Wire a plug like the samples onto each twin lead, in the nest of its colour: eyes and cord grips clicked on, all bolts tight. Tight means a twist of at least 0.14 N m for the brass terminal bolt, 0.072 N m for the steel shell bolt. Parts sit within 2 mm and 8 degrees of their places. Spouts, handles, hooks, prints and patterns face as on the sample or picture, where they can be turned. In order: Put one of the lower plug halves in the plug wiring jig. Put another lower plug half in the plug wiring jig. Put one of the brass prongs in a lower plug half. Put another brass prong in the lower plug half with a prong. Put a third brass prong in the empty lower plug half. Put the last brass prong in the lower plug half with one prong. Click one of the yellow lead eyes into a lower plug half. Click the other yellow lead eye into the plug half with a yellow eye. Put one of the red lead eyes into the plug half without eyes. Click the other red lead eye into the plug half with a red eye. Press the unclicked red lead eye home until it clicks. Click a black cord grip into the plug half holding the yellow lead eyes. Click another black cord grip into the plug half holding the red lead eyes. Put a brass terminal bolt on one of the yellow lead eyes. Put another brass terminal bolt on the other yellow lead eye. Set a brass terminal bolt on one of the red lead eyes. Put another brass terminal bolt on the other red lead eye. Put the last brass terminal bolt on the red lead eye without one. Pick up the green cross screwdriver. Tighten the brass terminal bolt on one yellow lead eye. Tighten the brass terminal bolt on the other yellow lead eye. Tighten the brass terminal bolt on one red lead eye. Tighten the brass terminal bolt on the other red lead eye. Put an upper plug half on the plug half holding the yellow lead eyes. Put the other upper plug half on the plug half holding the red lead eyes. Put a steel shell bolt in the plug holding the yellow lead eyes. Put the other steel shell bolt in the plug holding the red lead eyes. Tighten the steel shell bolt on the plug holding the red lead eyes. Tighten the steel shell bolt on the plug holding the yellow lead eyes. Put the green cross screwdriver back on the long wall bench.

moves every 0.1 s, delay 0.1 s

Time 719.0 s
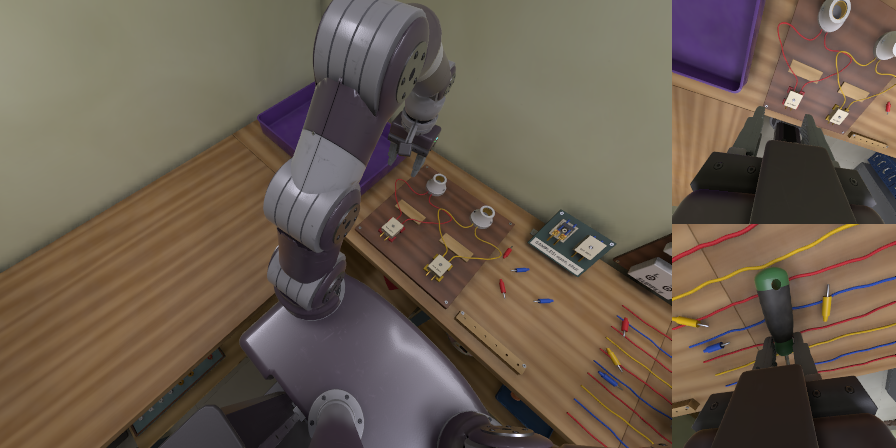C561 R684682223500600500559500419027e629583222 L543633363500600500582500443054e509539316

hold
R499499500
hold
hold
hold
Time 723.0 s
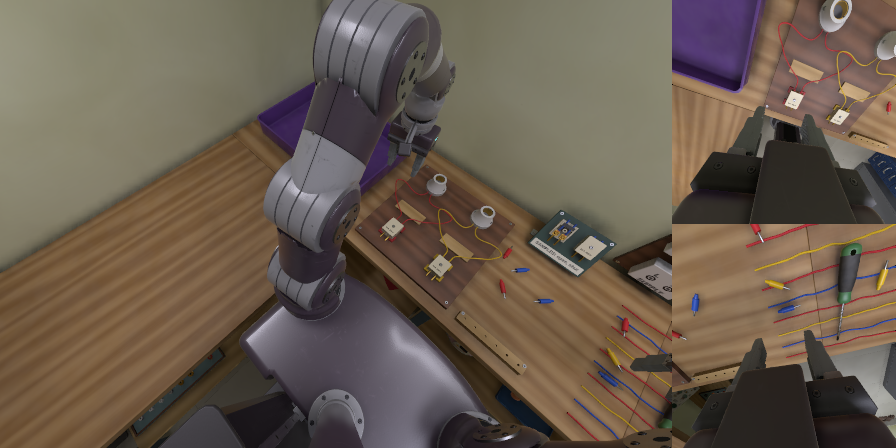C561 R657659250501600500563499423056e609556235 L543633363500600500582500443054e509539316

R459486540500497501500
R459487540501497501500
R460488538501497501500
R462488536501497501500
R466489532501497501500
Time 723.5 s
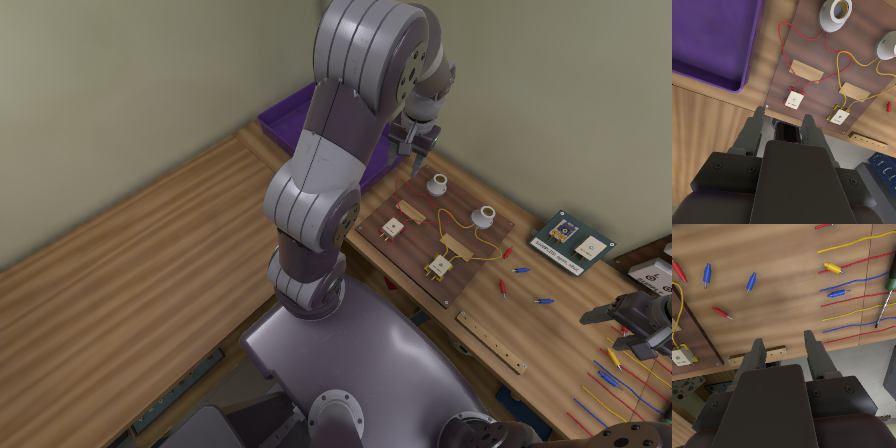C561 R636652271501600499568499426056e594547244 L543633363500600500582500443054e509539316

R470491527
R477493522500499501500
R483494517500498501500
R488496511
R492497507
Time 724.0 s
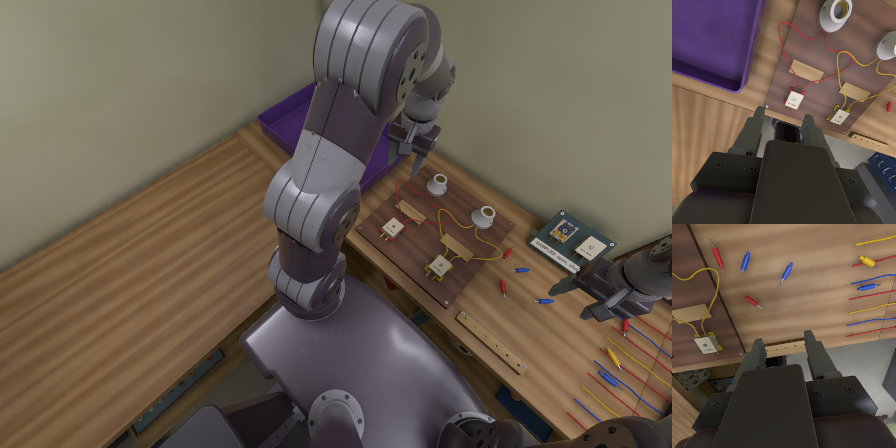C561 R623648284500600499570499429056e586545248 L543633363500600500582500443054e509539316

R496498503501500500500
hold
hold
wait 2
R500500498
hold
